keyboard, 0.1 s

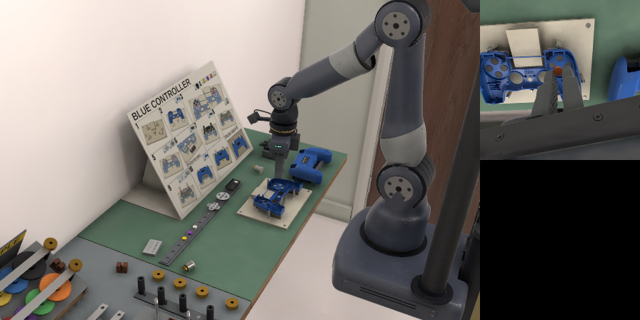R 133 789 1269, 0 100 -1, 22 1 98, 9. Base. Camera 858, 2 51 86, 100 -4 0

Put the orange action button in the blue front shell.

> x3
